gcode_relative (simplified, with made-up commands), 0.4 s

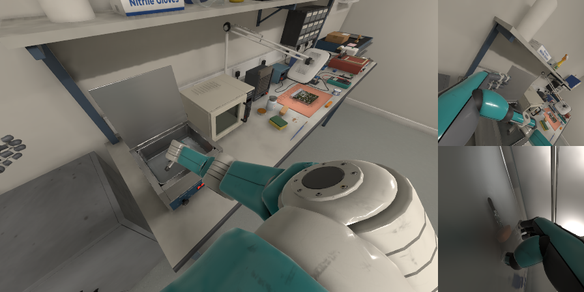R 455 -196 112, 2 -35 -94, 100 -7 5, 28, tips 11 10 82, 14 48 83, 2 48 83, -8 46 80, -18 42 72. L 397 97 426, -10 -99 3, -99 10 8, 63, tips 10 8 81, 14 -69 82, 3 -70 83, -8 -70 80, -19 -69 68. Camera 76 -52 602, 48 -44 -76, -68 -74 0

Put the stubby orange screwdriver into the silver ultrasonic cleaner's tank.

T1 G91 G1 X0.0 Y0.0 Z0.0 A0.0 B0.0 C0.0 S37.5
T1 M100 (thumb) -3.0 -34.9 9.1
T1 M100 (index) 0.4 26.2 4.3
T1 M100 (middle) -0.5 19.9 2.4
T1 M100 (ring) -0.1 14.2 1.0
T1 M100 (little) -0.1 16.7 0.3
